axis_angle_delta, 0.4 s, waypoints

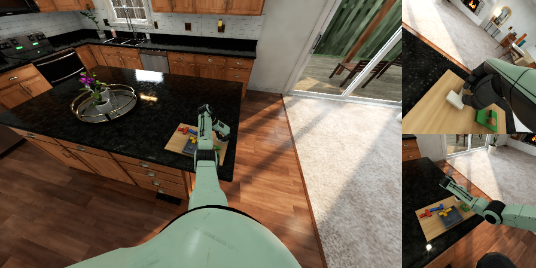R 751 53 48, 0 0 -100, 0 -100 0, 14, tips 20 40 149, 30 73 150, 8 73 150, -13 48 80. Base. Camera 106 22 779, 65 19 -74, 28 -96 0

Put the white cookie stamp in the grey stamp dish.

position: 0.0 0.0 0.0; gripper: 0.0; thumb: 0.0 0.3 0.0; index: 0.0 -0.5 0.0; middle: 0.0 -0.3 0.0; ring: 0.0 0.0 0.1
base: 0.0 0.0 0.0
